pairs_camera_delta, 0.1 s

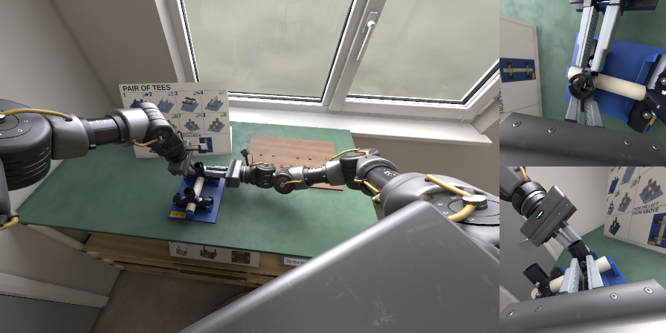R -151 16 728, -99 -9 7, 11 -57 81, 15. L -212 12 730, 11 42 90, -11 91 -41, 8. Base. Camera 656, 0 -63 -77

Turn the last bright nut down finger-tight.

R: position x=+0 y=+2 z=-2 rotation rx=+30.5 ry=+2.7 rz=-2.2 | L: position x=+1 y=+0 z=+0 rotation rx=+0.0 ry=+0.1 rz=+0.0 grip=-8 | base forward=+0 left=+0 turn_left=+0.0
